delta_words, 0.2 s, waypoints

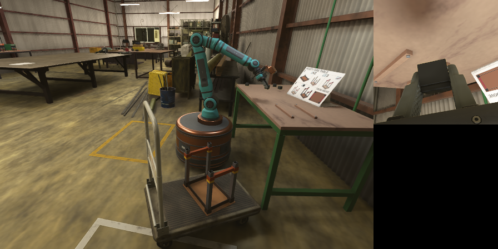R 701 366 1655, 50 74 -45, 63 5 78, 33. Base. Camera 1214, 0 40 91, 100 -1 0

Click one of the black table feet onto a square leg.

R left 58 down 10 near 93 tipnear 3 cw 20 tipleft 3 close 33 B500500501
